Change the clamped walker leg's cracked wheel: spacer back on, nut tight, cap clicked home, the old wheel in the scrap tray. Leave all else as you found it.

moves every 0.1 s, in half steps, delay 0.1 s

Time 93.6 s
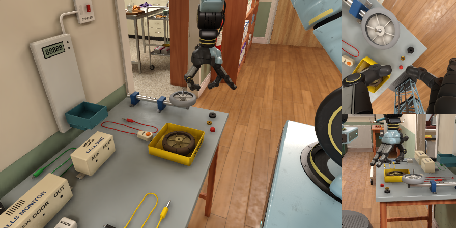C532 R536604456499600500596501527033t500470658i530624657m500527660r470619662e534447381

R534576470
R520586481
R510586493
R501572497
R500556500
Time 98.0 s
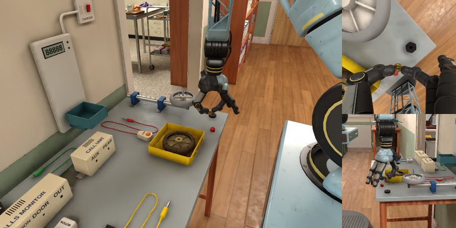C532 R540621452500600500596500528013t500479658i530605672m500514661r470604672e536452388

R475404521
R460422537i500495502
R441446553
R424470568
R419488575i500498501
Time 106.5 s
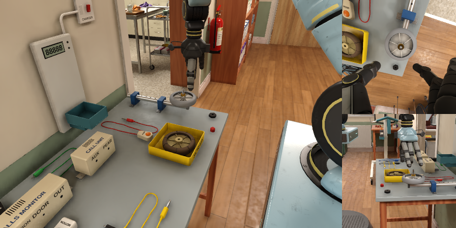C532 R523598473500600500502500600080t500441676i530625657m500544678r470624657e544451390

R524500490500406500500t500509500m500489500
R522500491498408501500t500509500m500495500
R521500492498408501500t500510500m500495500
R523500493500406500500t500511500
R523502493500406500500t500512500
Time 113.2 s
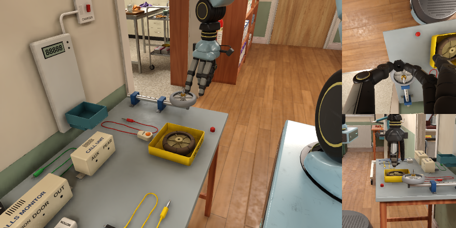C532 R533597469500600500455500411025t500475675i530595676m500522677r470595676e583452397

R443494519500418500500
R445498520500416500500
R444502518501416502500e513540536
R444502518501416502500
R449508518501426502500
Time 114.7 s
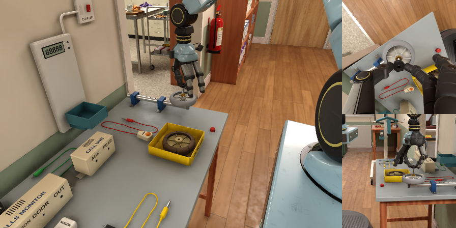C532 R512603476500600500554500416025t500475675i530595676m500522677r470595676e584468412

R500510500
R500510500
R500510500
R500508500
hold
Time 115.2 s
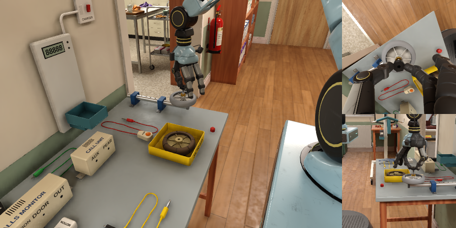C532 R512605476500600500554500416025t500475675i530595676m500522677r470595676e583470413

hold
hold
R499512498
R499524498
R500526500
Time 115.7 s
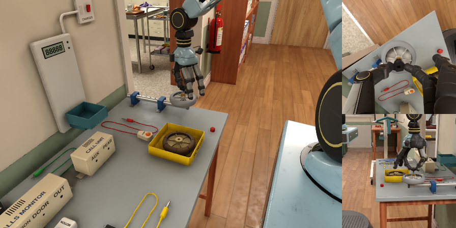C532 R512607476500600500554500416025t500475675i530595676m500522677r470595676e583471414

R500518500
R500508500500506500500
R498502501500514500500
R498502501500526500500
R498502501500540500500
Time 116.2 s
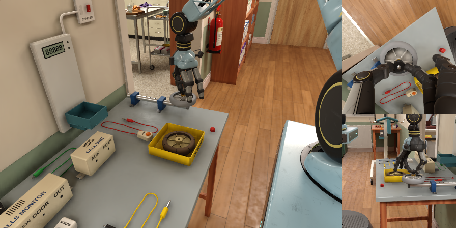C532 R512609476500600500546500411025t500475675i530595676m500523677r470595676e581471414

R498502501500566500500
R498502501502588499500
R500502500502602499500e457478485
R500502500502606499500
R500502500500608500500
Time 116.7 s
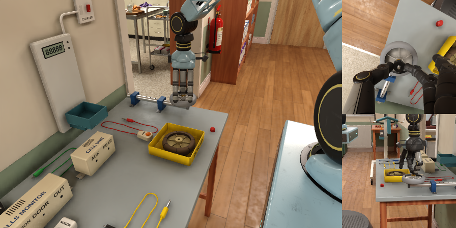C532 R512610476500600500476500403025t500475675i530595676m500523677r470595676e573466411

R500502500500606500500
R500502500500608500500
R500502500499608498500
R499502498499610498500
R500504500502612499500
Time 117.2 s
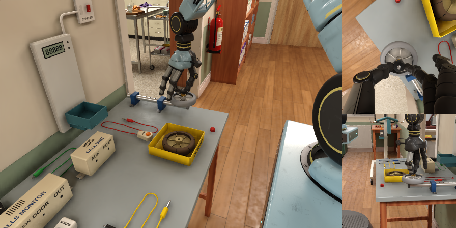C532 R512610476500600499408500461025t500475675i530595676m500522677r470595676e561462406

R499502498502612499500
R499502498502612499500
R500504500499610498500
R499502498500610500500
R499504498500612500500
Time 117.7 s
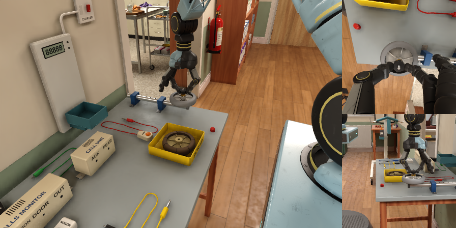C532 R512610476500600500415500552025t500475675i530595676m500522677r470595676e548460401

R499502498500612500500
R499504498499612498500
R499504498499610498500
R499504498500610500500
R499504498502610499500e454506482
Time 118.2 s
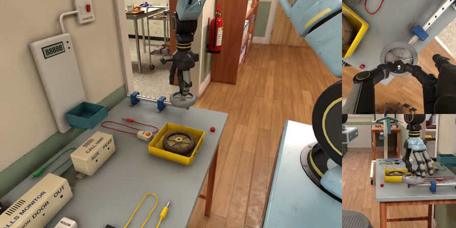C532 R512610476500600500493500600025t500475675i530595676m500522677r470595676e535460397

R499504498500612500500
R497504499499612498500
R497504499500612500500
R497504499500610500500
R497504499500610500500
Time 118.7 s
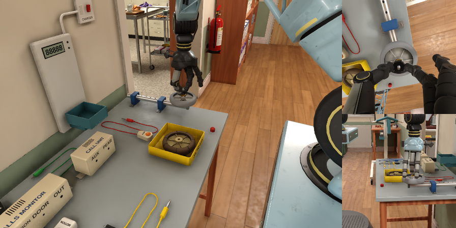C532 R512610476500600500578500563025t500475675i530595676m500522677r470595676e524462392

R497504499500610500500
R497504499500608500500
R497504499500606500500
R498504501500606500500
R497504499500606500500
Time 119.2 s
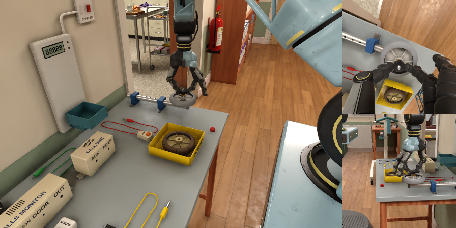C532 R512610476500600500597500476025t500475675i530595676m500523677r470595676e511467388

R497504499500606500500
R498504501500606500500
R498504501500606500500
R498504501500602500500
R498504501500578500500
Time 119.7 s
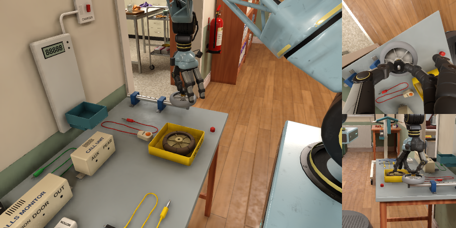C532 R512610476500600500542500409025t500475675i530595676m500523677r470595676e500473384

R497504499500540500500
hold
hold
R500504500500496500500t500513496m500480493
R500504500500492500500t500504499m500494498
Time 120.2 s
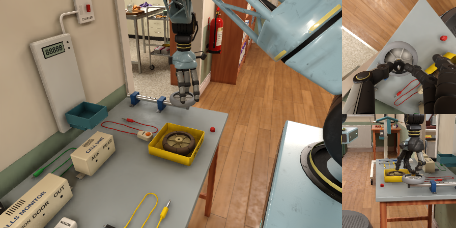C532 R512610476500600500526500403025t500475675i530595676m500523677r470595676e498474383

R500506500500490500500t500499500m500500501
R500506500500486500500m500501500
R500506500500476500500t500499500
R500502500500462500500t500499500
R499500498500436500500t500497500m500502500
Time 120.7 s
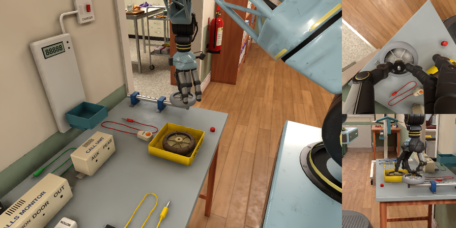C532 R512611476500600500543500410030t500472676i530595676m500525678r470595676e500473384

R500500500500412500500t500494500i500511494m500506500r500511494
R500500500500398500500t500494500i500517491m500506500r500519489
R500500500500396500500t500497500i500517490m500504500r500520488
R500498500500396500500i500515490m500501500r500518488
R502498499500396500500i500513490
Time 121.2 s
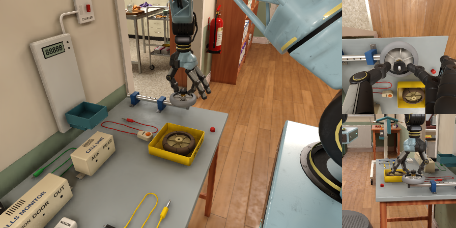C532 R512611476500600500596500471041t500467676i530613666m500531678r470617663e510468388

R500498500498396501500i500510492r500507494
R500500500498394501500i500507495
R500500500500392500500r500503498
R500500500500390500500
R499500498498392501500
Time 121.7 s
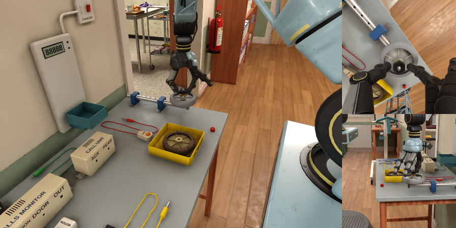C532 R512611476501600500580500560041t500467676i530625657m500531678r470624657e522463392

R500500500498392501500
R501498502498392501500
R502498499500392500500
R502500499500392500500
R502500499498392501500
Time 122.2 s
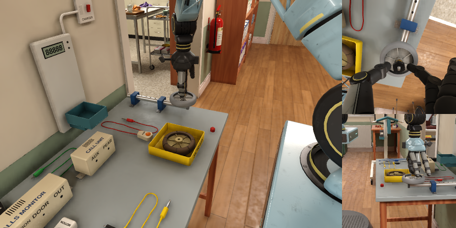C532 R512611476501600500499500600041t500467676i530625657m500531678r470625657e534461396

R500500500498392501500
R500500500498392501500
R500500500499390503500
R500498500499390503500
R500500500500392500500
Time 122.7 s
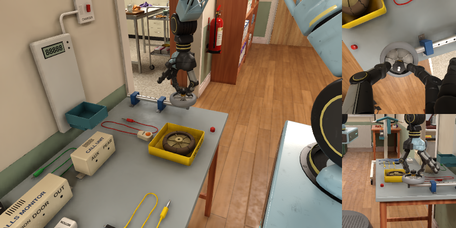C532 R512611476500600500417500556041t500467676i530625657m500531678r470625657e547460401

R499500498500392500500
R500500500500392500500e557508521
R503500501498392501500
R500500500498392501500
R497500499498392501500
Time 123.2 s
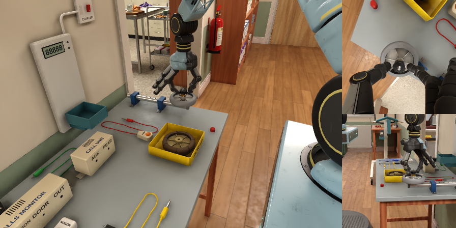C532 R512611476500600500406500466041t500467676i530625657m500531678r470625657e560463406

R500500500500392500500
R503500501500392500500
R500502500498394501500
R500500500498396501500
R500500500498396501500
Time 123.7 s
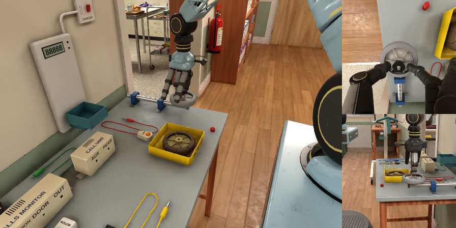C532 R512611476500600500471500404041t500467676i530625657m500531678r470625657e571467411

R499500498501396502500
R500500500501396502500
R500500500500400500500
R498500501498430501500
R499500498500468500500
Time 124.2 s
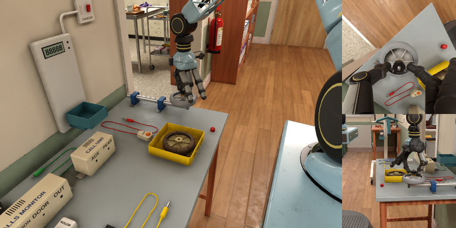C532 R512611476500600500552500414041t500467676i530625657m500531678r470625657e582472415

R499500498500494500500
hold
hold
R502500499500504500500t500503500m500498500
R500500500500508500500t500505500m500495500
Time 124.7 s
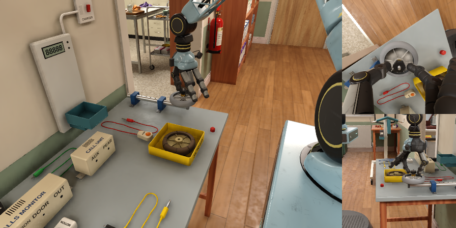C532 R512611476500600500554500416040t500467676i530625657m500531678r470625657e582472415

R500500500500510500500
R500500500500510500500t500505500m500496500
R500498500500510500500t500505500m500496500
R500498500500512500500t500505500m500495500
R500500500500522500500t500501500m500499500e497500499
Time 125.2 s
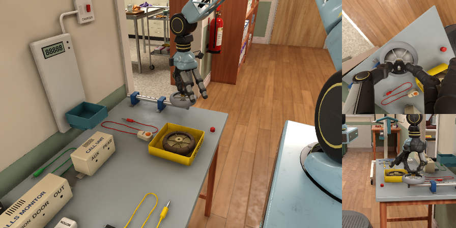C532 R512610476500600500546500411029t500473676i530625657m500526678r470625657e581472414

R500500500500536500500t500507497i500498502m500489496r500497503
R500500500500564500500t500514495i500494505m500478492r500493506
R500500500500588500500t500519493i500492506m500472488r500493506
R500498500502602499500i500492506r500492506
R500498500502604499500t500519493i500492506m500472488r500492506
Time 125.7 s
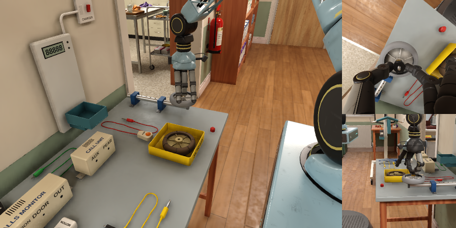C532 R512611476500600500489500401025t500475675i530617663m500523677r470617663e574468412

R500498500500604500500t500518493i500492505r500492506
R500498500500606500500i500492505r500492505
R500498500499608498500i500492505m500472489r500492505
R499498498501610497500i500492505r500492505
R499498498502608499500i500492505r500492504
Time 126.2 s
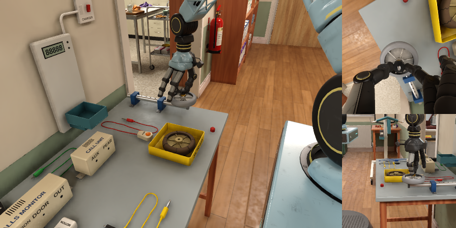C532 R512611476500600500414500450025t500475675i530604671m500523677r470605672e562464407

R499498498502608499500i500492504r500494503
R500498500500608500500
R499498498500608500500i500496502r500496502
R499498498500608500500
R499498498499610498500
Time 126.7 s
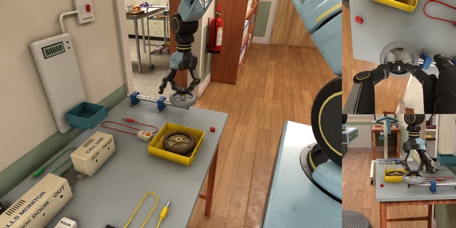C532 R512611476499600500408499540025t500475675i530596676m500523677r470597676e550461402

R499498498499610498500e453496485
R499498498501608497500
R499498498502608499500
R497498499500608500500
R498498501500608500500
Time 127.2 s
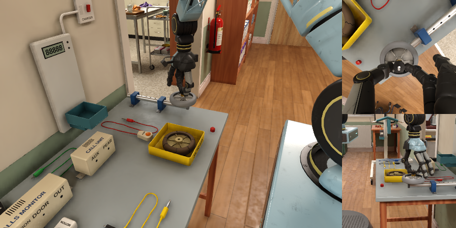C532 R512611476500600500479500598025t500475675i530596676m500523678r470596676e538460398

R500498500499608498500
R497498499499608498500
R498498501500608500500
R500498500502610499500
R500498500502610499500
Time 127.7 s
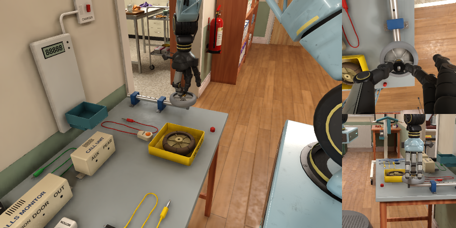C532 R512611476500600500567500574025t500475675i530596676m500523678r470596676e525462393

R498498501499608498500
R500498500500608500500
R500498500500608500500
R500498500500608500500
R500498500500606500500
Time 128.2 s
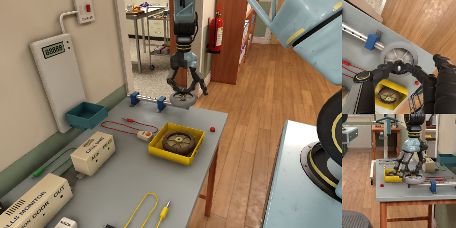C532 R512611476500600500599500489025t500475675i530596676m500523678r470596676e512466389

R500498500500604500500
R500498500500604500500
R500498500500604500500
R500498500499602498500
R500498500499598498500
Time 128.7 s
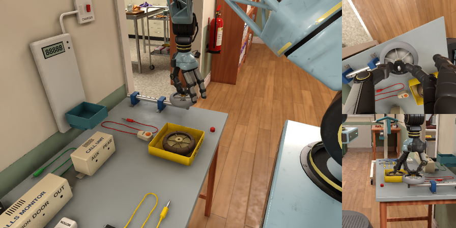C532 R512612476500600500553500415025t500475675i530596676m500523678r470596676e501473385

R500498500500568500500
hold
R500498500502506499500
R500498500
hold
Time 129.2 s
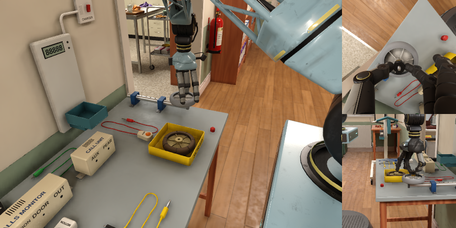C532 R512612476500600500524500403025t500475675i530596676m500523678r470596676e497476383

R500498500500498500500t500511497i500499500m500483494r500499500
R500498500500494500500t500502499i500499500m500497499r500499500
R500498500500492500500t500499500i500501500m500501500r500501500
R500498500501488502500i500501500r500501500
R500498500501482502500t500499500
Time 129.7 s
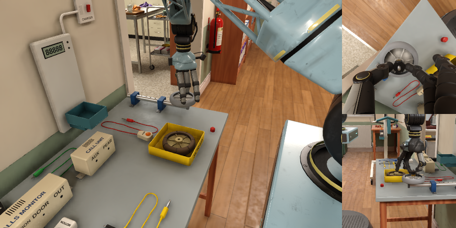C532 R512611476500600500529500404029t500473676i530596676m500525678r470596676e498475383

R502498499500472500500m500500499
R502500499500456500500t500496500m500503500
R499500498500430500500t500493500i500513493m500506500r500513493
R500500500500408500500i500520488r500517490
R500500500500396500500t500497500i500520487m500503500r500516490
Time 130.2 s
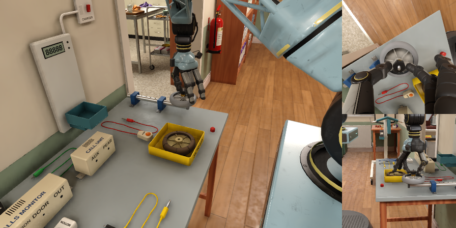C532 R512611476500600500570500429040t500468676i530607670m500531678r470607671e503471385

R500500500498396501500i500514490r500514490
R500498500498396501500i500510492r500512490
R502498499500396500500r500509493
R500500500500394500500i500503497
R502498499500394500500i500504497r500502498
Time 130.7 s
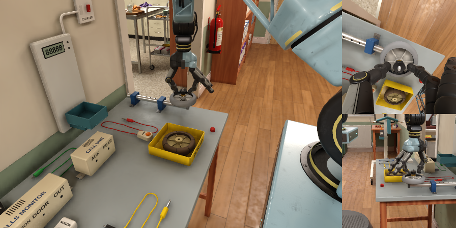C532 R512611476500600500599500512042t500467676i530621660m500531678r470624657e515465390

R500500500500392500500i500504496
R500498500499392503500i500503497r500502498
R499500498498392501500i500501499
R500500500498392501500
R499500498500390500500
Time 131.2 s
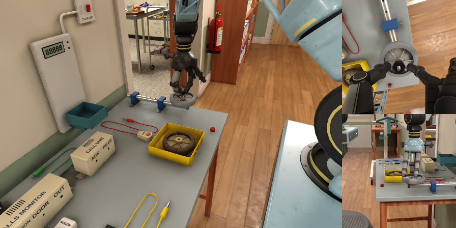C532 R512611476500600500548500588042t500467676i530625657m500531678r470623659e527462394

R502498499501390502500
R502498499498392501500
R500500500498392501500
R498500501498392501500
R500500500501392502500e559500520
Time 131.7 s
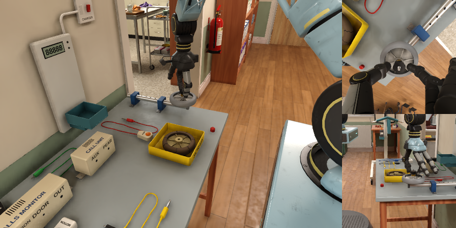C532 R512611476500600500456500590042t500467676i530625657m500531678r470623658e539460399

R500498500500392500500
R502500499500392500500
R500500500498392501500
R502500499498392501500
R501500502498392501500
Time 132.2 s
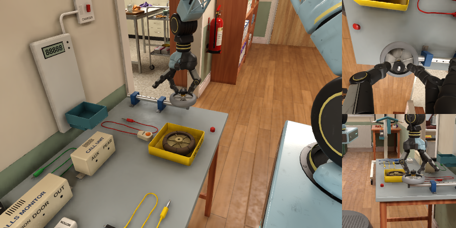C532 R512611476500600500401500517042t500467676i530625657m500531678r470623658e553461404

R499500498498392501500
R500500500498390501500
R500500500501390502500
R500500500501392502500
R499500498500394500500
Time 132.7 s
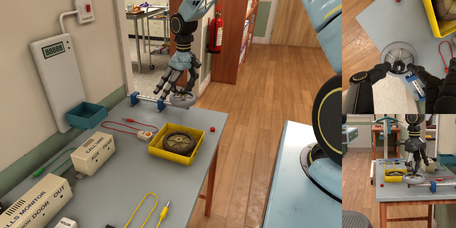C532 R512611476500600500429500430042t500467676i530625657m500531678r470623658e565464408

R500500500498394501500
R498500501498396501500
R500500500498398501500
R500500500500396500500e552526519
R500500500501396502500
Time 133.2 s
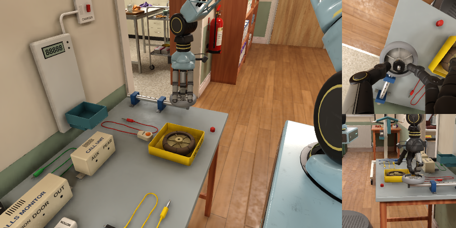C532 R512610476501600500512500401042t500467676i530625657m500531678r470623658e577470413

R502500499499406503500
R500500500498442501500
R497500499500476500500
hold
hold
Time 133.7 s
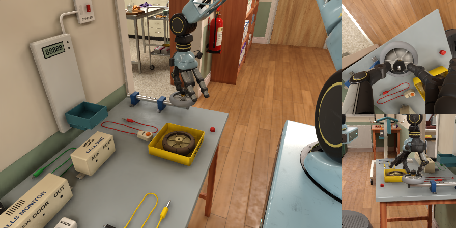C532 R511611476500600500555500416042t500467676i530625657m500531678r470623658e583473415

Rr500502498
R502500499500506500500t500504500m500496500
R502500499500508500500t500505500m500495500
R500500500500510500500t500505500m500495500r500502498
R500500500500510500500t500505500m500495500
